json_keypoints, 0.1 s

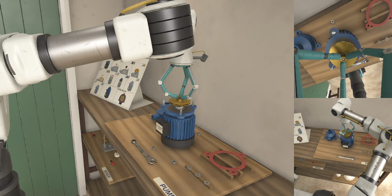R 629 -50 170, 0 0 -100, -78 -63 0, 13, tips 0 -12 167, 11 7 167, -11 6 167. Camera 176 -742 460, 40 86 -31, 91 -42 1
{"arm": {"points": [629.9, -50.1, 289.9, 642.1, -39.8, 169.9, 616.7, -60.4, 170.0], "thumb": [0.0, -12.1, 167.4], "index": [11.4, 6.9, 167.2], "middle": [-11.2, 6.4, 167.1]}}

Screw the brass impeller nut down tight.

{"arm": {"points": [629.4, -50.1, 290.6, 636.6, -43.9, 170.6, 621.1, -56.4, 170.6], "thumb": [0.0, -8.8, 167.1], "index": [8.6, 5.5, 166.8], "middle": [-7.6, 4.6, 167.1]}}
